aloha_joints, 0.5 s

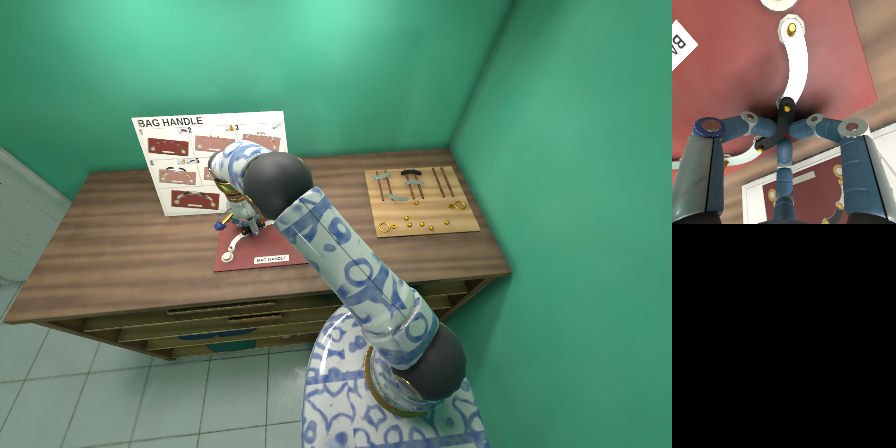R joints -44 53 -9 74 9 53 7, 504 358 16, 0 0 -100, 89 45 0, 16, tips 0 -19 132, 13 8 132, -12 8 132. Torso joints 518. Base. Head -6 56. Camera 11 144 711, 56 -6 -82, -10 -99 0
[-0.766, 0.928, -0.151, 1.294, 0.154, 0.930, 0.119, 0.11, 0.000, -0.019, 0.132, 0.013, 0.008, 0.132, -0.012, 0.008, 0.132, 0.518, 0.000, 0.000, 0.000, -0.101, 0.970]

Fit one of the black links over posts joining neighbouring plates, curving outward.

[-0.766, 0.912, -0.152, 1.296, 0.152, 0.943, 0.119, 0.14, 0.000, -0.021, 0.132, 0.015, 0.009, 0.132, -0.014, 0.009, 0.132, 0.518, 0.000, 0.000, 0.000, -0.101, 0.970]
